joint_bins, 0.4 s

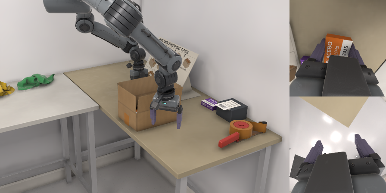R joints 72 55 -117 99 -42 -11 57, 395 -306 223, 4 13 -99, 95 -32 0, 94. L joints -15 22 9 74 -46 -48 -24, 282 403 59, 5 -8 -100, -87 -50 0, 65. Torso joints 777. Base. Camera 305 -1720 972, 0 91 -41, 100 0 1

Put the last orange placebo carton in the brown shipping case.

128 128 128 128 128 128 128 255 100 119 148 208 91 101 158 173 128 128 128 128
